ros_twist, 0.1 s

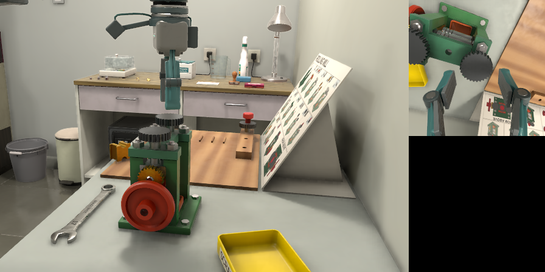R 778 97 205, 0 0 -100, -35 94 0, 58. Base. Camera 931 -569 336, -13 95 -28, 99 14 3

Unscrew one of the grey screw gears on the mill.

twist: {linear: {x: -0.001, y: -0.002, z: -0.023}, angular: {x: 0.00, y: 0.00, z: 0.00}}
gripper: {position: 0.058}
cmd_vel: {linear: {x: 0.000, y: 0.000}, angular: {z: 0.00}}
